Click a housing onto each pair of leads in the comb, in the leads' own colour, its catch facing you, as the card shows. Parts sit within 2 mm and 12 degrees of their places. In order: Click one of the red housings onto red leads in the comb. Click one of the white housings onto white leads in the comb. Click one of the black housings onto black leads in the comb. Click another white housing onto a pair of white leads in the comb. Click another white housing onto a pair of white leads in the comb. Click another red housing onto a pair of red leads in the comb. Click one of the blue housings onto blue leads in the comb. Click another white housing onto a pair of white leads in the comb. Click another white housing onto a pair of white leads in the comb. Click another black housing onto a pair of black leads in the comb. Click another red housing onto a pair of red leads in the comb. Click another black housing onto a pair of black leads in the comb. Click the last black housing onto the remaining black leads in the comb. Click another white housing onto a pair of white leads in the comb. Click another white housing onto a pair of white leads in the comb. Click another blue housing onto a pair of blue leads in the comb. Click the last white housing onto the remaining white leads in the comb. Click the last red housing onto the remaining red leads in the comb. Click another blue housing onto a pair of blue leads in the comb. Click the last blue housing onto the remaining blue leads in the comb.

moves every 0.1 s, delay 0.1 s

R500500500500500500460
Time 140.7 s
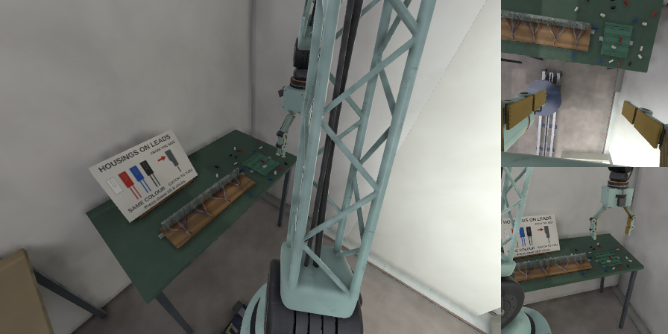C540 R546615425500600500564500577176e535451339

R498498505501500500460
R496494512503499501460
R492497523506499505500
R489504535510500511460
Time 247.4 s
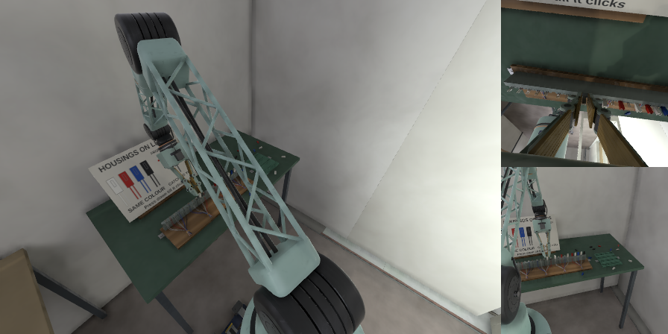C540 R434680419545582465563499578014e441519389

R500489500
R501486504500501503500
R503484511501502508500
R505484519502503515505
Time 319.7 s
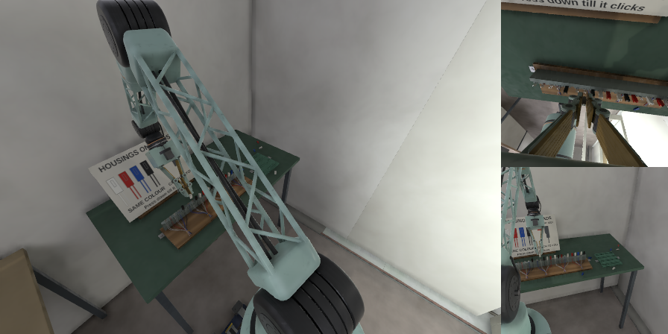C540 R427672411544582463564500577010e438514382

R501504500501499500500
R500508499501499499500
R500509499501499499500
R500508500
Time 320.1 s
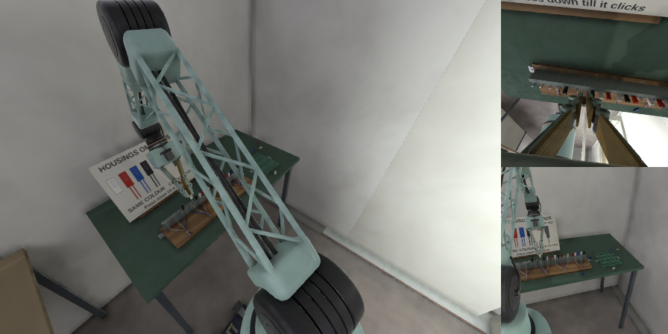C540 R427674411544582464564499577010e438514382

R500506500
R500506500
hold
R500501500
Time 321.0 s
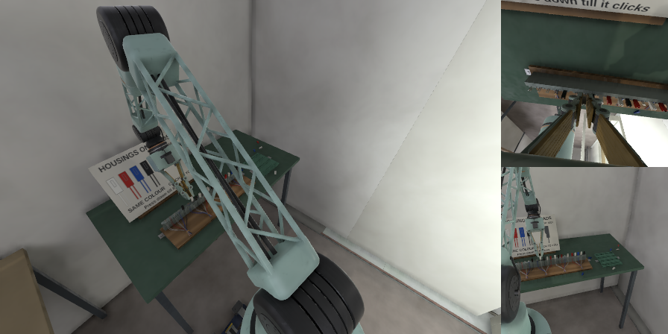C540 R427678411545582465563498577010e437517383

R500514500
R500511500
hold
hold
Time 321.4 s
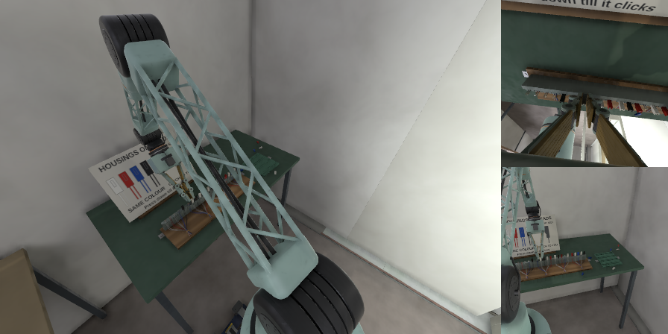C540 R427681411546581464563498577010e435520385

R500502499
R500499499
R500498499
hold
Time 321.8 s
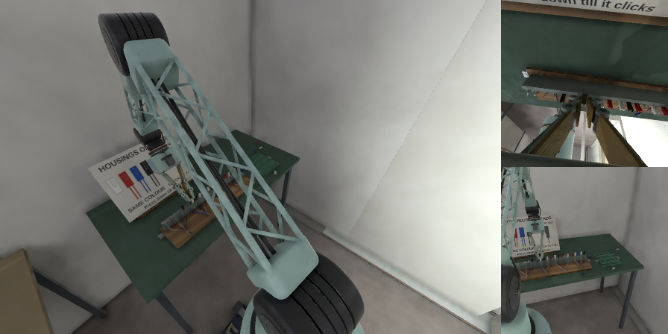C540 R427680411545582465563498577010e436519384

hold
R499499500499500499510
R500498500500500499504
hold
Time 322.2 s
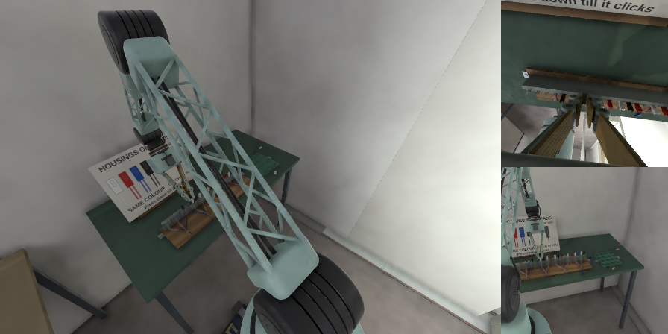C540 R427680411545582465563498577010e436518384

R500499500
R500499501
R500496500
R500492501
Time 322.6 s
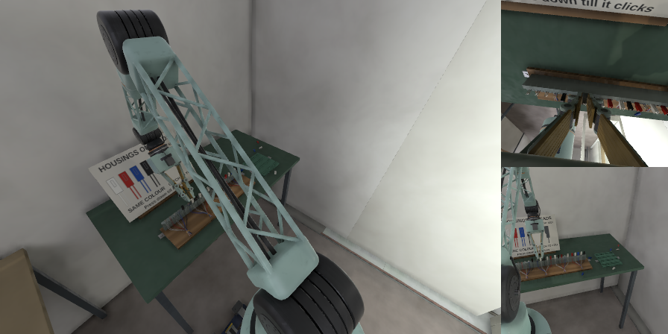C540 R427680410545582465563498577014e436518384

R500488500
R504487506500501501500
R511486515500502502500
R519487528499501505505
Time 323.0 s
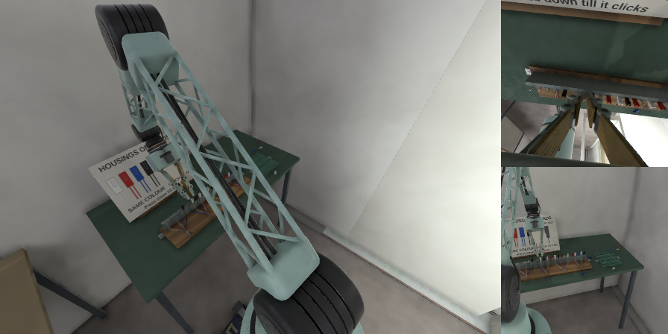C540 R427676411545582466564498577014e438515383

R525490539497497508500
R531494547496493511500
R534497551496491512500
R536498553496489512500
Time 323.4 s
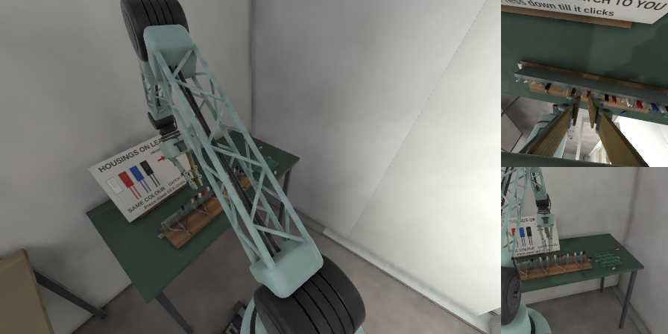C540 R436671426537585464561507579019e450512390

R535499554497488512500
R535501554498487513500
R536501552500487513500
R536502552501486512500
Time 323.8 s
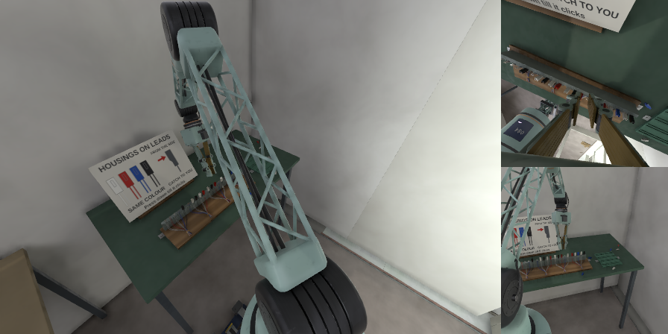C540 R451671448527589463545522587019e466515401

R536503553502485512500
R536504553503484511500
R536504553503484511500
R536505553504483510500
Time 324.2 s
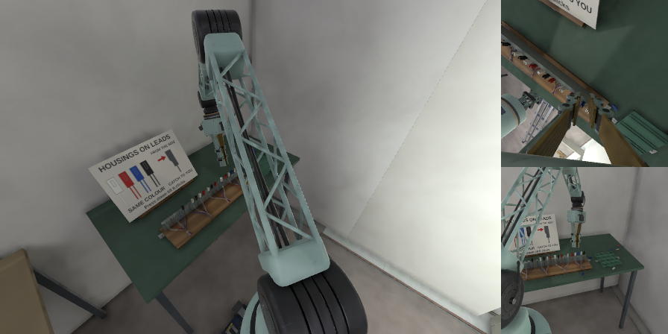C540 R466672469518593467522529593019e480519410

R536506553505483510500
R536507552506482509500
R537507553506482509500
R537509553506481508500
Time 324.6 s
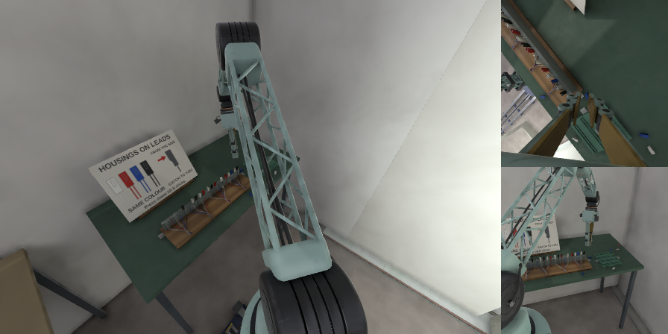C540 R481673491511596474495527596019e493526418

R537509553507481508500
R536510553508481507500
R536511553509481506500
R536514552509480505500
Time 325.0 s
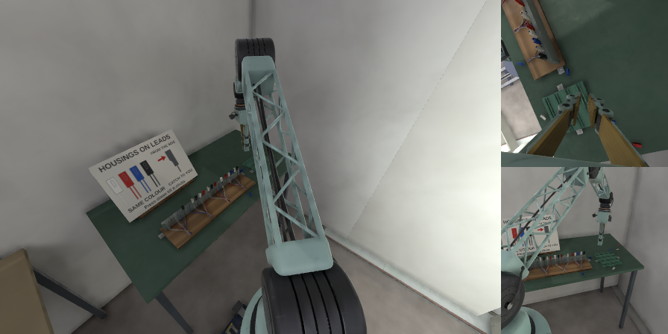C540 R496677512505598481467519592019e506537425

R537515551510480505500
R534517548510481504500
R530518543509482503500
R524519535508485502500
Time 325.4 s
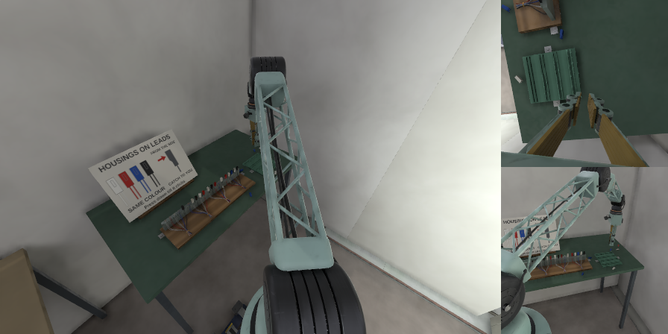C540 R511682532501600491441508581019e516551431

R517519527507489501500
R511516518506493500500
R505513511504496500500
R502509505
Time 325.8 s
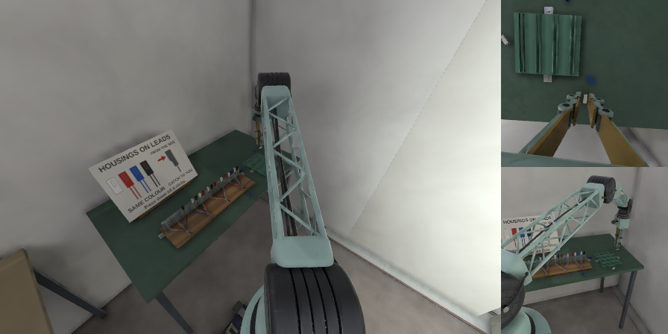C540 R519689543500600497428501570019e522563435

hold
hold
hold
hold
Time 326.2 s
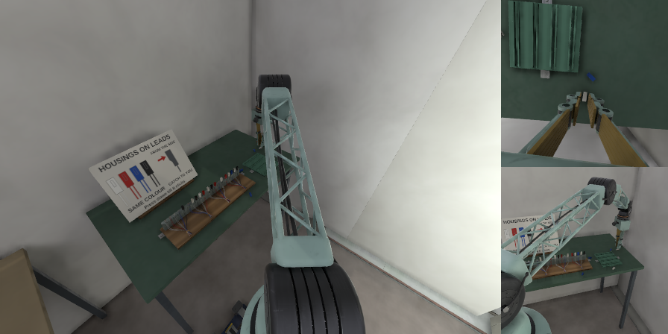C540 R520692545499600499427500569019e523564435

R500506501
R500511501
R500514500
R500512500
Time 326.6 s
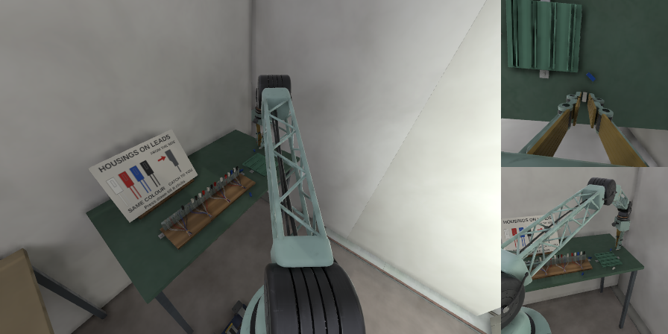C540 R520694545500600500427500569019e522566436

R500508500
R500506500
R499503500
R499501500501500500481
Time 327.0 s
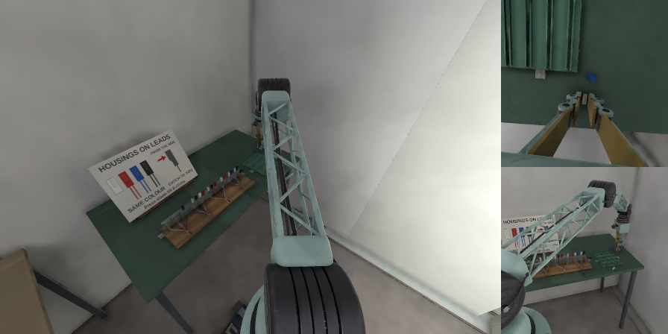C540 R520698545500600500427500569019e522568436

R500501500
hold
hold
hold
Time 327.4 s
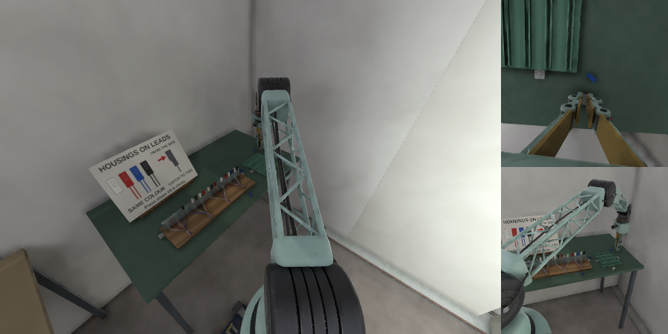C540 R520698545500600500427499569010e522567436

hold
hold
R500497500
R499493499
R493486491499499500500
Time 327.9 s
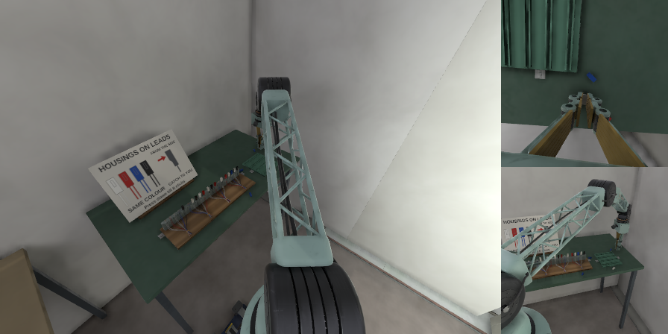C540 R520697545500600500427499569010e522567436

R484481481497498499500
R473481468496498499500
R465485458495498499500
R460490452495500499500
